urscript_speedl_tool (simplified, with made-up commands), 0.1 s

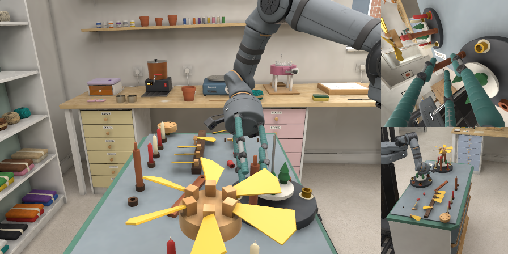R 122 311 562, -4 54 -84, -48 73 49, 46. Base. Camera 1256, -1 33 94, 100 4 0

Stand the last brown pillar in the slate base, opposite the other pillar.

speedl(in_tool([0.045, 0.051, -0.085, -0.13, 0.19, 0.13]), a=5)
rq_move(163)
set_base([0.000, 0.000, 0.00])
